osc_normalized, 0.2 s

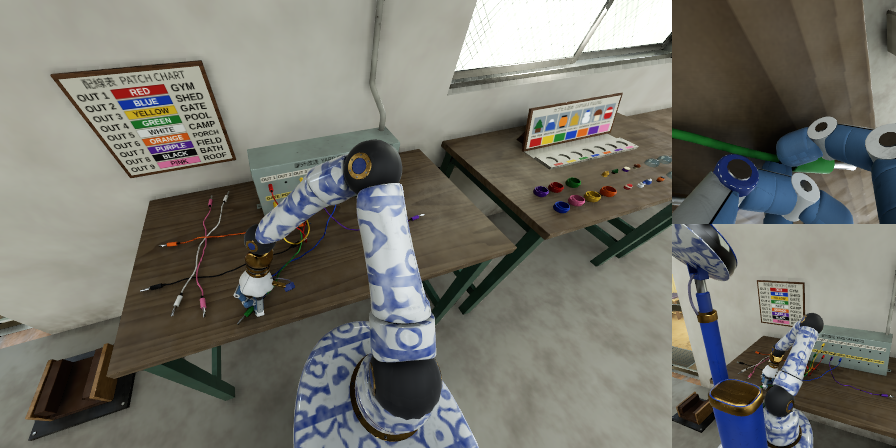R 366 269 1, -20 30 -93, -56 75 36, 14, tips 0 28 101, 9 -1 129, -8 0 129. Base. Camera 15 128 705, 63 -19 -75, -29 -96 0

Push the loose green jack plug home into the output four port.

[-0.001, -0.005, 0.119, 0.000, 0.000, 0.000, 0.85, 0.000, 0.000, 0.000, 0.000, 0.000, 0.000, 0.000, 0.000, 0.000, 0.000, 0.000, 0.000]
